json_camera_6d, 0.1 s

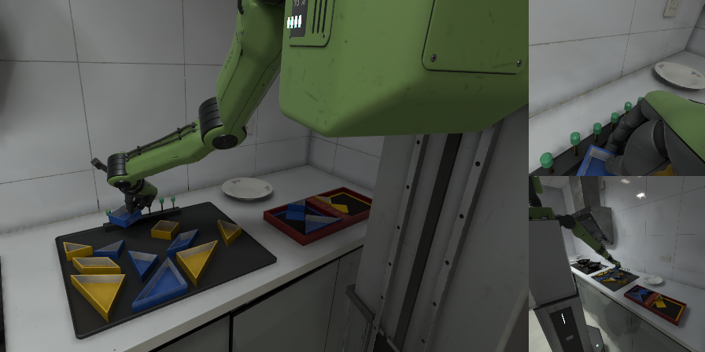R -384 97 963, -41 77 48, 43 -30 85, 0, tips 15 38 124, 23 52 125, 6 52 125, -10 42 56. Base. Camera 550, 6 -93 -36
{"arm": {"position": [-0.384, 0.097, 0.963], "rotation": [-0.805, -0.557, 0.205, 0.427, -0.305, 0.851], "gripper": 0.000, "thumb": [0.015, 0.038, 0.124], "index": [0.023, 0.052, 0.125], "middle": [0.006, 0.052, 0.125], "ring": [-0.010, 0.042, 0.056]}, "base": [0.000, 0.000, 0.000]}

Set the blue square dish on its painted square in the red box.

{"arm": {"position": [-0.369, 0.096, 0.943], "rotation": [-0.694, -0.617, 0.372, 0.625, -0.258, 0.737], "gripper": 0.000, "thumb": [0.017, 0.051, 0.119], "index": [0.022, 0.046, 0.122], "middle": [0.005, 0.046, 0.122], "ring": [-0.010, 0.042, 0.056]}, "base": [0.000, 0.000, 0.000]}
